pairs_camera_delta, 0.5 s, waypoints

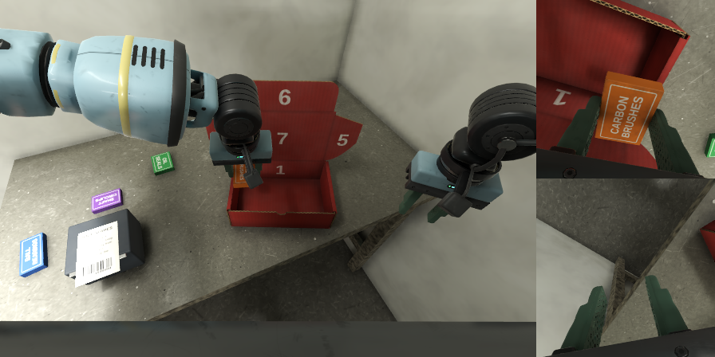R 281 61 454, -1 62 79, -93 -29 22, 40. L -53 -17 546, -3 41 91, -100 5 -6, 49. Base. Head 0 52. Camera 545, 0 -62 -79

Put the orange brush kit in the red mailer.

R: position x=+0 y=+0 z=+0 | L: position x=+96 y=-5 z=+15 rotation rx=-0.1 ry=+4.1 rz=+4.5 grip=-3 | base forward=+0 left=+0 turn_left=+0.0 | head pan=+0.1 tilt=-0.1
